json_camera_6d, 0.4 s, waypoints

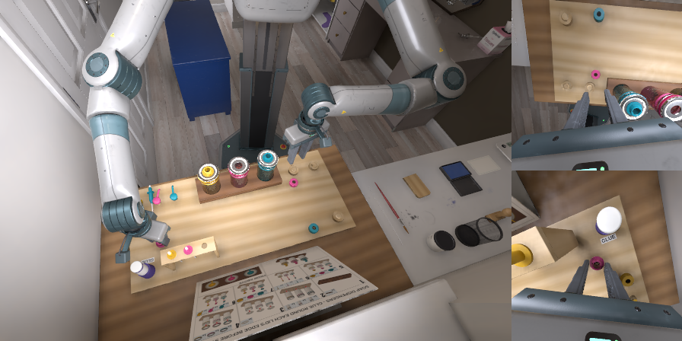R -312 224 748, -5 49 87, -97 -23 7, 37. L 141 -46 803, -5 49 87, -87 40 -28, 37. Base. Camera 1656, 5 -49 -87
{"right": {"position": [-0.312, 0.224, 0.748], "rotation": [-0.233, 0.841, -0.488, -0.971, -0.228, 0.071], "gripper": 0.037}, "left": {"position": [0.141, -0.046, 0.803], "rotation": [0.487, 0.774, -0.404, -0.872, 0.403, -0.277], "gripper": 0.037}, "base": [0.000, 0.000, 0.000]}

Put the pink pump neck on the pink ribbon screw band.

{"right": {"position": [-0.313, 0.232, 0.761], "rotation": [-0.233, 0.840, -0.490, -0.971, -0.229, 0.070], "gripper": 0.037}, "left": {"position": [0.141, -0.046, 0.803], "rotation": [0.487, 0.775, -0.404, -0.872, 0.403, -0.278], "gripper": 0.037}, "base": [0.000, 0.000, 0.000]}
